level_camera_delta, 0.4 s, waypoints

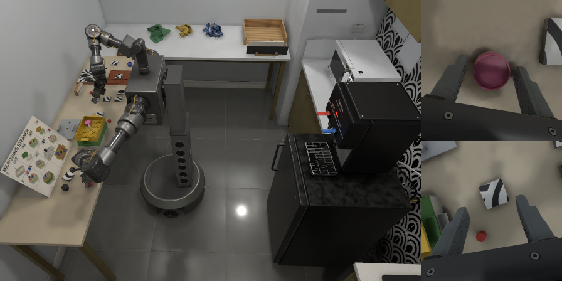R -801 1360 1561, -40 92 4, 11 1 99, 58. L -738 1496 965, -29 96 0, 1 0 100, 58. Base. Camera 1522, 0 76 65, 100 0 0

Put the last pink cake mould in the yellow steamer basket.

R501501503500500500500 L500500500 B500500500
